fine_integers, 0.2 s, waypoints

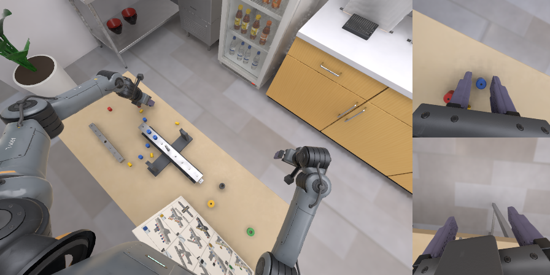R 520 -214 964, 21 0 -98, 0 -100 0, 94. L 541 536 880, 34 -1 -94, -1 -100 0, 35. Base. Head 26 69. Camera 210 25 1686, 33 16 -93, 44 -90 0
51963,-21414,96398,-31217,19,-3290,9400,54108,53630,88007,30915,-192,5334,3478,0,0,0,4565,12000

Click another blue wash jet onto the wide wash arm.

51962,-21444,96392,-31215,17,-3289,9400,54056,53485,86905,31001,-221,5430,0,3,4,-5,4565,12000
